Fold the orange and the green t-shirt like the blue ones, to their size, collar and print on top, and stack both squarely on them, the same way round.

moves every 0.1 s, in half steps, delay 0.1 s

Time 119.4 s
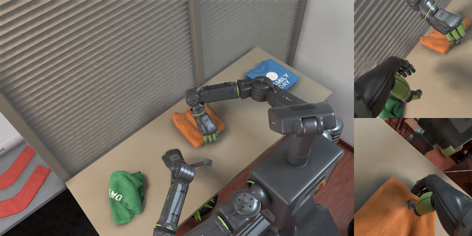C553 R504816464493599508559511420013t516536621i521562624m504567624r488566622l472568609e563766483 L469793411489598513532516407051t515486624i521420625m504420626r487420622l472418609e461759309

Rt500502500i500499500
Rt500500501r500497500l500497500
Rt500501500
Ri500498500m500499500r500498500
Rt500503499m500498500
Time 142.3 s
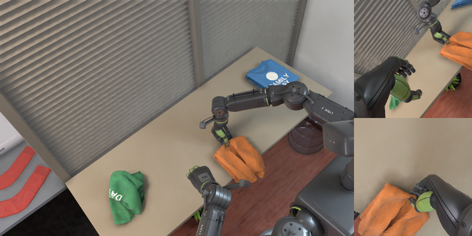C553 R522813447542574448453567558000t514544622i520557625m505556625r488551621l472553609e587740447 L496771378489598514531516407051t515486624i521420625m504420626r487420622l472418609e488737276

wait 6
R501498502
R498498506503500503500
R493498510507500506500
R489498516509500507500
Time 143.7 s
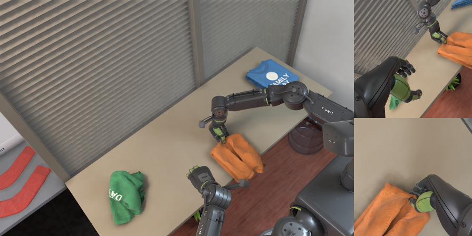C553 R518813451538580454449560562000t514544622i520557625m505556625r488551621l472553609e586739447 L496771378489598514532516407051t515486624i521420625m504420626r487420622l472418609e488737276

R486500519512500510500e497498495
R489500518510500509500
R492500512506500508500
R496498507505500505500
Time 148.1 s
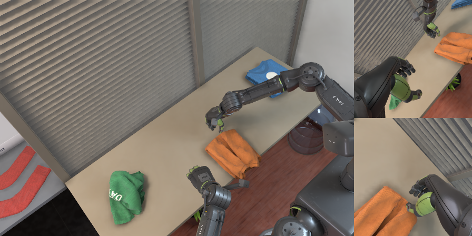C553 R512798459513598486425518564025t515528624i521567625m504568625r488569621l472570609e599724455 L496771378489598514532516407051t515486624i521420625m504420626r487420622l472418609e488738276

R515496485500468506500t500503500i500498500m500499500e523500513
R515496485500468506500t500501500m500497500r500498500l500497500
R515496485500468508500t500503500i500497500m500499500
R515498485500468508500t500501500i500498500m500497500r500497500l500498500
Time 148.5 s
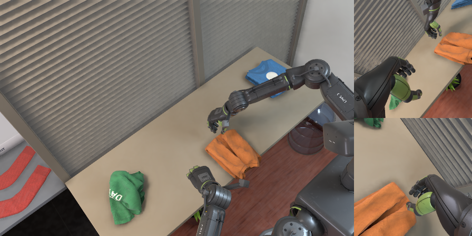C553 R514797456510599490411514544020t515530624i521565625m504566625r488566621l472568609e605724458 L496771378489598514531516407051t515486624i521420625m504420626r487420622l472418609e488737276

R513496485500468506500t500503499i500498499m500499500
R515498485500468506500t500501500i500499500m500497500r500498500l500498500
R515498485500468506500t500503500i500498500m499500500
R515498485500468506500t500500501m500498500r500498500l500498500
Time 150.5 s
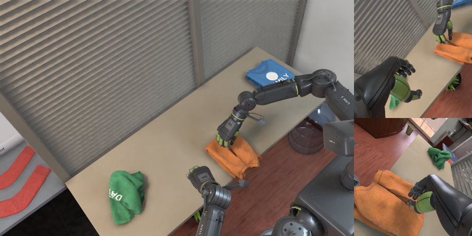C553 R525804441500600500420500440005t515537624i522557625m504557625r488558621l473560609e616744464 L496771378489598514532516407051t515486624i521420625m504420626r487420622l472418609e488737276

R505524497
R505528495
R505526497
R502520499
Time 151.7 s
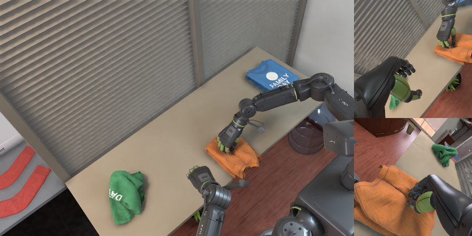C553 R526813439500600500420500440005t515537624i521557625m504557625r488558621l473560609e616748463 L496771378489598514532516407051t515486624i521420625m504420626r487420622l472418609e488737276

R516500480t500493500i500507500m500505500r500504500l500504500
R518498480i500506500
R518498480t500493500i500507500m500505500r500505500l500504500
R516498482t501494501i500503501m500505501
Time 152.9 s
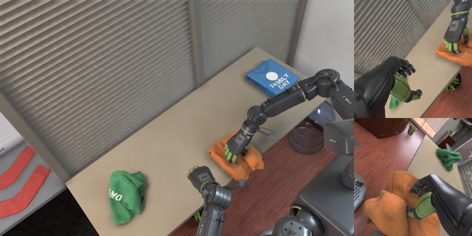C553 R534813429500600500420500440045t515516625i521574625m504577625r488574621l473576609e621745465 L496771378489598514531516407051t515486624i521420625m504420626r487420622l472418609e488737275

R508498494t501494499i500505500m500504500r500505500l500505500e500498500
R505498495l500504500e502500501
R505498497t501494500i500506500m500505500r500506500l500504500e500500500
R505498497i500504500m500503500l500503500e500500500
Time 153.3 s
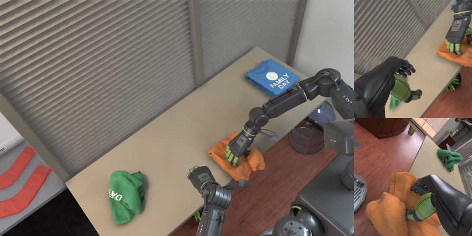C553 R535814427500600500420500440055t515510624i521579625m504581625r488580621l472582609e622745465 L496771378489598514532516407051t515486624i521420625m504420626r487420622l472418609e488737275

Rr500503500l500503500e500500500
Rt500499500
Rt500498500i500504500m500503500r500503500l500504500
hold
R504498499
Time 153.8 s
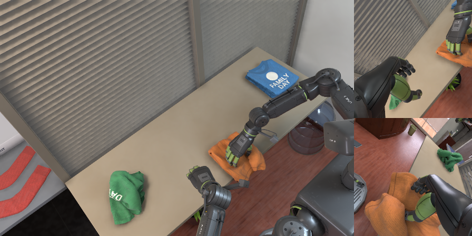C553 R536814427500600500420500440063t515505624i521584626m504584625r488585621l472587609e622745465 L496771378489598514532516407051t515486624i521420625m504420626r487420622l472418609e488737275

Rt501500500
Rt500497500i500503500m500504500r500503500l501501500
hold
R502498499l500502499
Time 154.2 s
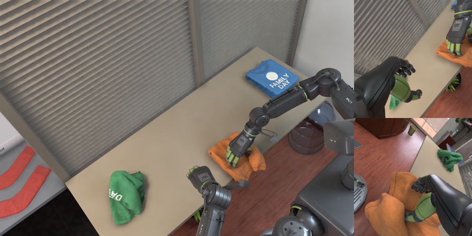C553 R536814427500600500420500440069t515503624i521588626m504588625r488588621l473590609e622745465 L496771378489598514532516407051t515486624i521420625m504420626r487420622l472418609e488737275

Rr500501500
Rt500497500i500504500m500503500r500504500l499504498
hold
R504498499
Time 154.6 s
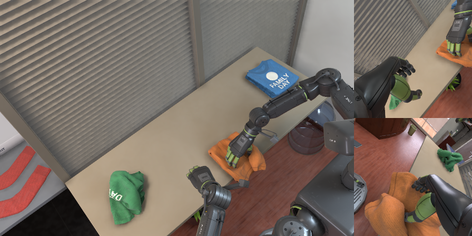C553 R536814427500600500420500440073t515501624i521590626m504590625r487590621l473589609e622745465 L496771378489598514532516407051t515486624i521420625m504420626r487420622l472418609e488737275

Rt501498501
Rt501496500i500503500m500504500r500503500l500506498
R502498499t501497500
Rt501496500i500505500m500506500r500506500l500507497
Rr500504500l499505498
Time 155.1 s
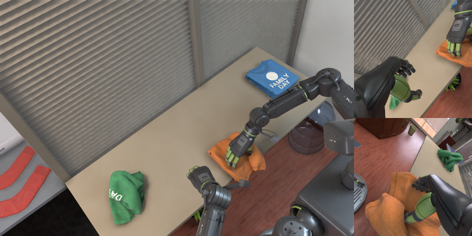C553 R536814427500600500420500440082t515497624i521595626m504595625r487595621l473594607e622745465 L496771378489598514532516407051t515486624i521420625m504420626r487420622l472418609e488737275

hold
hold
R504498499t500497500i500503500m500503500r500503500l500503498
hold
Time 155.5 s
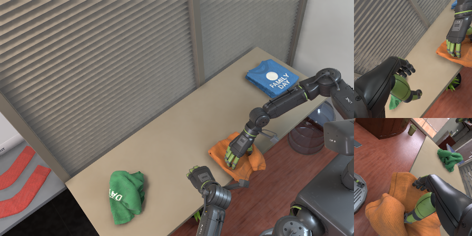C553 R536814427500600500420500440089t515494624i521598626m504599625r487599621l472599605e622745465 L496771378489598514532516407051t515486624i521420625m504420626r487420622l472418609e488737275

Rt500497499i500502500
Rt500499500r500501500
Rt500497499i500503499m500504500r500504500l499505497
hold
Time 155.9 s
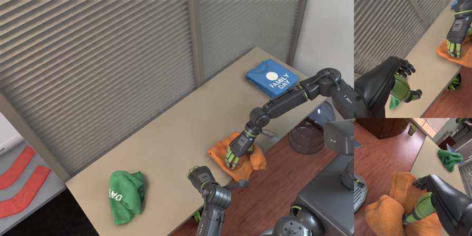C553 R536814427500600500420500440095t515491624i521601626m504601625r487602621l473598605e622745465 L496771378489598514532516407051t515486624i521420625m504420626r487420622l472418609e488737275

Rt500499500
hold
hold
hold
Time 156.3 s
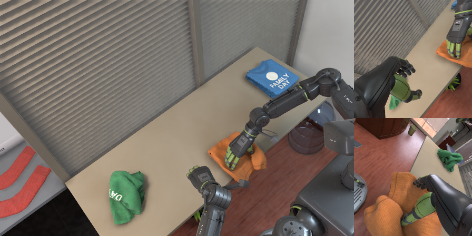C553 R536814427500600500420500440096t515489623i521604625m504605625r487605622l473600605e622745465 L496771378489598514532516407051t515486624i521420625m504420626r487420622l472418609e488737275

Rt500498500i500502500m500502500r500502500l499505497
hold
hold
hold
hold
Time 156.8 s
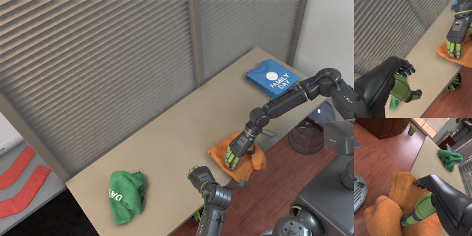C553 R536814427500600500420500440096t515488623i521605625m504606625r487607621l472601604e622745465 L496771378489598514532516407051t515486624i521420625m504420626r487420622l472418609e488737275

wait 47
R502494499 L502494501
hold
hold
hold
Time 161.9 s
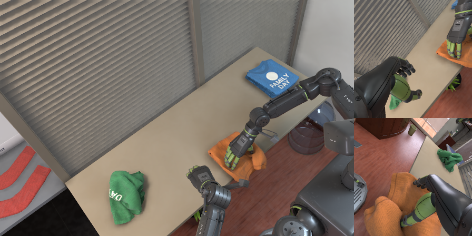C553 R536813427500600500420500440096t514488623i521604625m504606625r487607621l472601604e622744465 L496771379489598514532516407051t515486624i521420625m504420626r487420622l472418609e488737276

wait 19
R504490501r500499500
R503476503500502500500t501501501i499500500m500498500r500498500l500502499
R505456505500504500500i499500500
R507444506500508500500t500503501i500499500m500497500r500497500l500501500
R509450507499512502500
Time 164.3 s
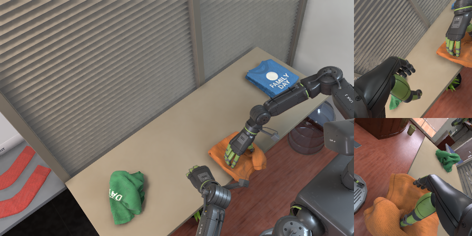C553 R536810427500600500420500441096t515488623i521604625m504605625r487606622l472602604e623742466 L496771379489598513532516407051t515486624i521420625m504420626r487420622l472418609e488737276

R512466508501514502500t500504501i501497500m500497500r500497500l500498501
R514476508503518505500t500507502i500497501m500499500
R516482509503522505500t500504500i500497500m500496500r500496500e522474504
R516486509503524505500t500505501i500497501m500499500r500497500l500498501e522474502
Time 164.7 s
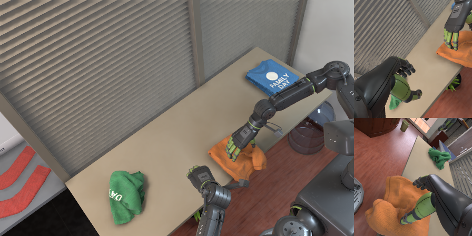C553 R538800429498600501413499450093t515493625i521601625m504602625r487602622l472601604e628736467 L496771378489598514532516407051t515486624i521420625m504420626r487420622l472418609e488737276

R518488511503524505500t500501499i500497500m500496500r500496500l499500500
R520488512503524505500t500503500m500498500l500497502 L502498499
R521488514503524505500t500510501i500495500m500496500r500497500l500496502
R523490513503524505500t500501500i500501500m500499500
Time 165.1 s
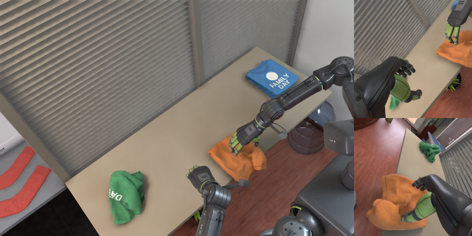C553 R541798431495600504406497467085t515498625i521597626m504598625r487597621l472600605e634732467 L496771378489598514532516407051t515486624i521420625m504420626r487420622l472418609e488737276

R523492513503524505500t500507500i500497500m500497500r500496500l500497502
R525492515503524505500t500498499m500496500l500499500
R527494516503524505500t500503500m500497500r500496500l500497501
R529496516505524505500t500499499i500498499m500496500
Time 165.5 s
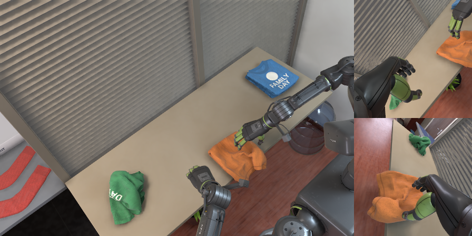C553 R546796435492599507402493484075t515504625i521593626m504595625r487594621l472594607e641733467 L496771378489598514532516407051t515486624i521420625m504420626r487420622l472418609e488737276

R529496516505524505500t500504500i500499500m500499500r500497500l500499500
R529496516503522505500t500514500i500494501m500496500
R527496516503520503500t500502500i500498500m500499500r500498500
R521498512501514502500t500504500i500496500m500497500
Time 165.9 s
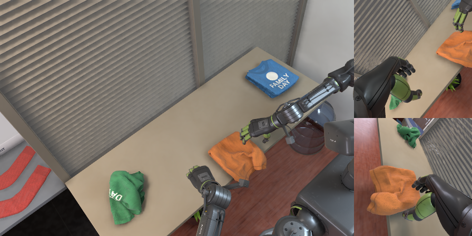C553 R551795439490599511401489502067t515509625i521590626m504592625r488590621l473588609e648737467 L496771378489598514532516407051t515486624i521420625m504420626r487420622l472418609e488737276

R515500506501510502500t500493499i500500499l499503499e511496499
Rm500498500e502496501
hold
R502498499
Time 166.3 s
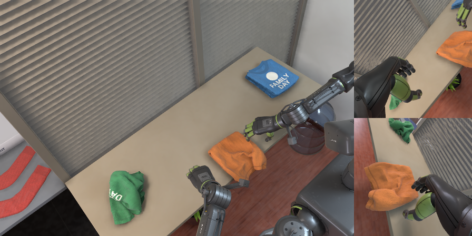C553 R554795441489598514401487510066t515507624i521588625m504589625r488589621l473588610e651737467 L496771379489598513531516407051t515486624i521420625m504420626r487420622l472418609e488736276

hold
B499500500
B491500500
B476500500
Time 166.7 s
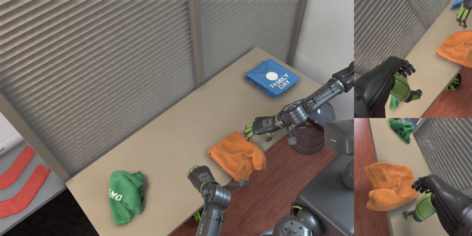C553 R554795441489598514401488509068t515505624i521588625m504589625r488589621l473588610e651737466 L496771378489598513532516407051t515486624i521420625m504420626r487420622l472418609e488736275

R506496493500500500500 B461500501
B452500501
B450500501
R502498501 B455500500
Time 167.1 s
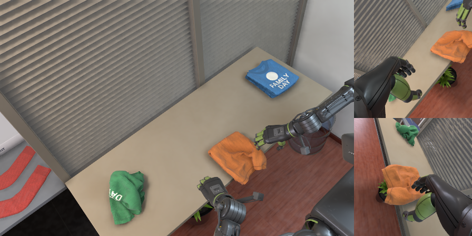C553 R566795426489599513401488509068t515505624i521588625m504589625r488589621l473588610e660737455 L507771364488598514532517407051t515486624i521420625m504420626r487420622l472418609e498736263

B467500500
B484500500
hold
hold
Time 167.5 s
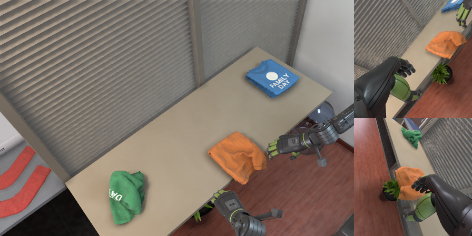C553 R574795417489598514401488509068t515505624i521588625m504588625r488589621l473588610e669737444 L515770354488598514532517407051t515486624i521420625m504420626r487420622l472418609e507736253

hold
hold
hold
hold
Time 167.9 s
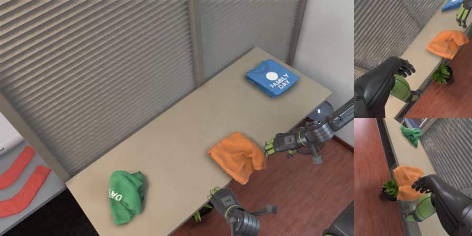C553 R572796419490599513401488509068t515505624i521588625m504588625r488589621l473588610e669737445 L513771357489598513532516407051t515486624i521420625m504420626r487420622l472418609e506736253

hold
hold
hold
R502498501 L501498502t500501500r500499500l500499500
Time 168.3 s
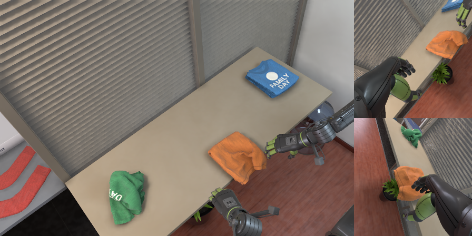C553 R572795418489599513401488509068t515505624i521588625m504588625r488589621l473588610e669737444 L514771356489598513532516407051t515486624i521420625m504420626r487420622l472418609e506736253

R505494497499502502500 L505498505t500502500i500499500m500499500r500498500
R507496498501504504500 L507502512501498498500
R509502498500504506500i500501500 L507510521t500502500i500498500m500498500r500498500l500498500
R510508501500506508500 L506518529502498499500
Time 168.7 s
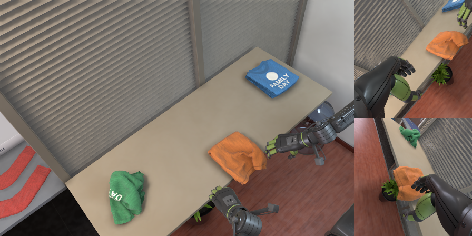C553 R573795418488598514402486511068t515505624i521588625m504588625r488589621l473588610e669737444 L514772358489599513533516407053t515488624i521419625m504419626r487418622l472417609e505736255

R510510501499508510500m500501500l499504499 L509524536503498497500t500502500i500497500m500497500r500498500l500498500
R513510499501510511500 L511528543501498496500
R513512499501512513500t500499500i500501500r500501500 L512532545501496496500t500503500i500497500m500497500r500497500l501499500
R513514498500514515500 L514536546504496495500l501499500
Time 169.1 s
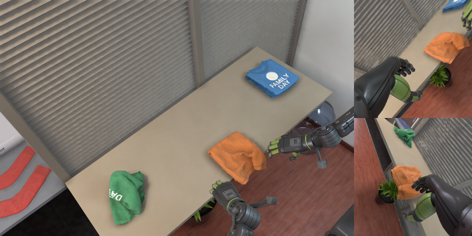C553 R575798418481597515404479517069t515505624i521589625m504589625r488589621l472591609e673742444 L516778366492599514535516408058t515489624i521416625m504416626r487416622l472414609e501738264

R515514498499514516500t500498500m500501500 L518540547504496495500t500504500i500497500m500497500r500496500
R513514498501514517500r500501500 L521540543504496495500
R511516497501514517500i500501500m500501500r500501500l500501500 L524538538504496495500t500504500i500497500m500497500r500497500l500498500
R511516497499514516500 L527540529509494496500
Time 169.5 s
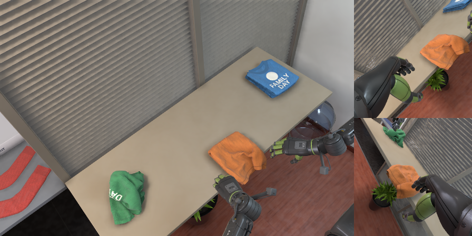C553 R577801418471594518409467527071t515504624i521590625m504590625r487590621l472592608e678749442 L520786376495599516538517409065t515493624i521413625m504413625r487412622l473413609e496743276

R510514495499514518500i500501500m500501500r500501500 L531542523515494498500t500503500i500497500m500497500r500498500l500498500
R508514494501514519500 L534544518520494502500l500498499
R506514493501512519500t500499500i500501500r500501500l500502499 L537546515524494505500t500502500i500497500m500497500r500497500l500496499e505548518
R505514495501508519500 L538544513526494503500e508552515
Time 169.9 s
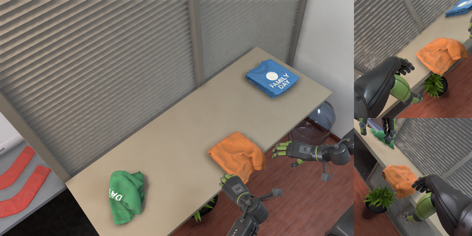C553 R578804418462590521417457535072t515503624i521590625m504591625r487591621l472591609e681758439 L525795382496597525542525413071t515496624i521410625m504410625r487410622l473410609e496751283

R505516495503508520500m500501500r500501500 L536542512526496503500t500502500i500498500m500498500r500498500l499495498e515558515
R505516495502508521500 L535542510526494505500e518562511
R504514493502508521500t500499500i500501500 L533538507526494505500t500502500i500498500m500498500r500498500l500497499
R504514493502508521500e501528488 L530532504526496505500
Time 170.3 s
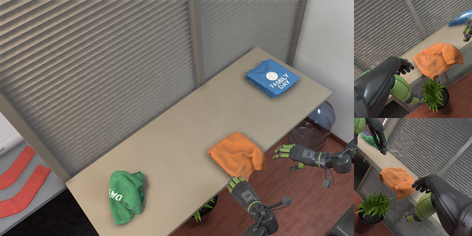C553 R579808417449582525428443540073t515503624i521591625m504592625r487592621l473590609e684765435 L534806385491589545545544422076t515498624i521408625m504408625r487408622l473409608e499763286

R502514492502508521500m500501500r500501500l499504499e499528487 L526526503527496506500
R500514492502506521500 L522522502527498508500
R500514492503508520500t500499500i500501500 L520520502524500509500
R500514492503508520500 L520518502524500511500
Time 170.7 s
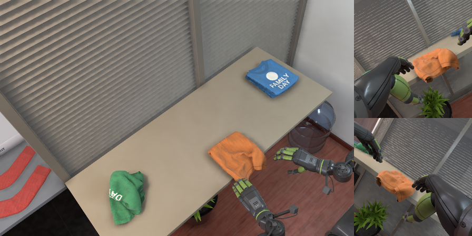C553 R579811416438573530440432542075t515502624i521592625m504592625r487593621l472593608e685771432 L539811387487578561545560433078t515499624i521407625m504407625r487406622l473406607e504774286

R500512492502508521500l500501500 L521516500524500511500
R500512494503508520500 L517516499522500510500
R498510493501506517500 L515512498521500508500
R498508493502504515500 L511508497519500507500
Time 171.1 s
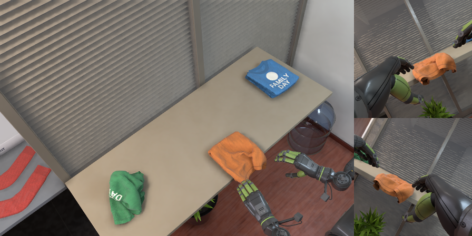C553 R578814415430562535453423544076t515501624i521593625m504592625r487593621l472594608e683779428 L543815387481566573540573445078t515499624i521407625m504407625r487406622l473406607e509782285

R498508493501504513500t500499500m500501500r500501500 L509504496517500507500
R498506493501504511500 L507502496513500506500e507508506
R500504494502504509500 L505502495509500505500
R499502496
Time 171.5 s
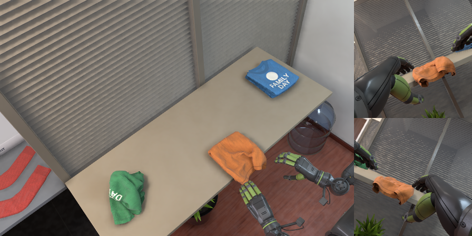C553 R577815414426555537462419544077t515501624i521593625m504593625r487594622l472593608e681783426 L544815387478556580537581454078t515499624i521407625m504407625r487406622l473406607e511786285

R499500498499502502500 L502500499504500501500
L502498499
hold
hold
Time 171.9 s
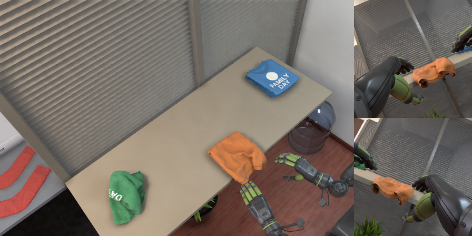C553 R577815414425554538464418545077t515500624i521593625m504593625r487594622l472593608e681785425 L545815387478554581536582456078t515499624i521407625m504407625r487406622l473406607e512787286

hold
hold
R501502498 L499502498
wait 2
L501500498
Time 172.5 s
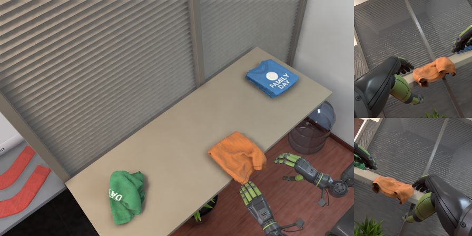C553 R577816414425554538464418545077t515500624i521593625m504593625r487594621l472593608e680785425 L544816387478554581536582456078t515499624i521407625m504407625r487406622l473406607e512787286

hold
R501498498
R501500498
R499502498501500502500 L502500501501500502500
R498506499505500504500t500501500m500499500r500499500 L499502504503500503500i500501500m500501500r500501500
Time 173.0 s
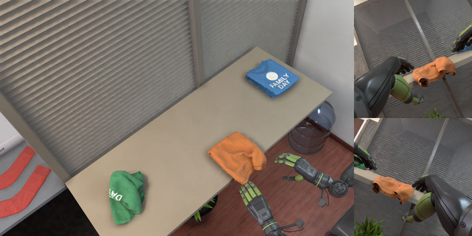C553 R577816414425554538464418545077t515500624i521593625m504593625r487594622l472593608e680785425 L544816387478554581536582456078t515499624i521407625m504407625r487406622l473406607e512787286

R495510503507500506500 L498504508505500504500
R490512505509500507500i500499500l500501500 L496506513509500507500t500499500i500501500l500501500
R487514509510500507500 L495508519510500509500m500501500
R485516510510500509500t500501500i500499500m500499500r500499500l501500500 L492510521510500509500t501496500i500501500r500502500
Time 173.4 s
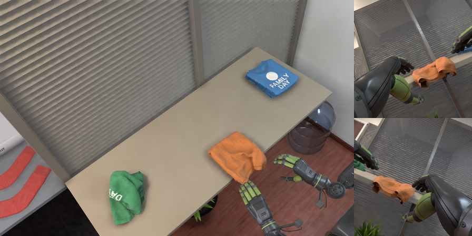C553 R575818414423549541467415541076t515501624i521593625m504592625r487593621l472593608e678787424 L543817389476550583533585459077t515499624i521407625m504407625r487407622l473406607e513788287

R482514512510500509500i500499500l500499500e473510499 L490508522512500510500t501492501i499504501m500502500
R482512512510500509500t500501500i500499500m500499500r500499500 L490508522512500510500t500497500i500501500m500501500l500501501
R482508513510500509500m500499500r500499500 L489508524510500507500t500501500i500501500m500501500
R481508515509500507500 L487508523507500506500t499500500i500499500r500502500l500502501
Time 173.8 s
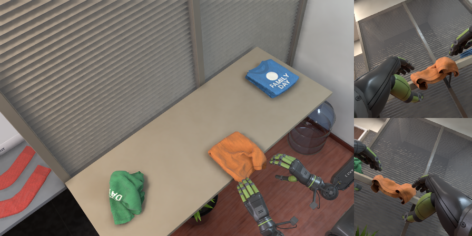C553 R571821417420541544473410534074t515502624i521591625m504592625r487592621l472592608e673790423 L541819395473541587527590466069t515493625i521410626m504409625r487409622l473407607e515791292

R476506518509500507500 L486506527507500506500t500501500i500501500m500502500
R476504520507500504500 L484506527505500505500t500498500i500500499m500501500l500502501
R477502521505500504500 L485504525505500504500t500494500i500503500m500501500r500501500l500501500
R481502515503500503500 L488502520503500503500t500499500i500499500l500501500
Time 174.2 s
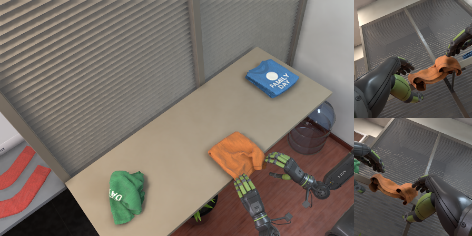C553 R567823421418535546477407529074t515502624i521591625m504591625r487592621l472593608e669792423 L538821400472535589524593471070t515495625i521410626m504410626r487410622l473408608e516793297

R487500509503500503500 L492500512503500503500t500502500i500502500m500502500
R495498505 L496500505i500501500
Ll500501501
R500498500
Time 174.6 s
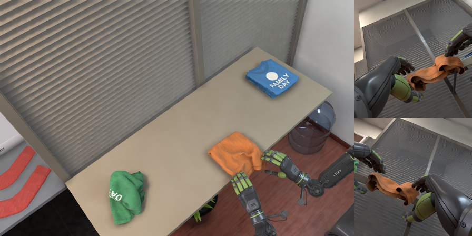C553 R563823425418532547479406526074t515502624i521591625m504591625r487591621l472593608e666792423 L536822404471532590521594473067t515494625i521412625m504412626r487411622l473410609e517793299

Ll500500501
Ll500499500
Rt500506500i500494500m500495500r500495500l500495502 Lt500499500i500501500m500501500r500503500l500502500
Lt500492500i500504500m500502500
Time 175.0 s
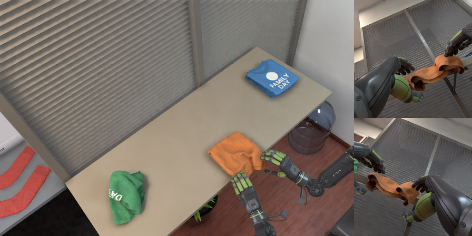C553 R563823425418532547479406526073t515502624i521591625m504591625r487591621l472593608e666792423 L536822404471532590521594473068t515494625i521412625m504412626r487411622l473410609e517793299

Rt500503500i500499500m500499500r500494500l501494501 Lt500498500i500501500m500501500
Rt500507500i500497500m500499500r500494500l501494500 Lt501491500i500505500m500504500
Rt500504500i500496500m500496500r500497500l500498500 Lt500499500i500501500m500501500r500503500l500503500
Rt500507500m500497500r500497500l500498500 Lt500492500i500505500m500502500
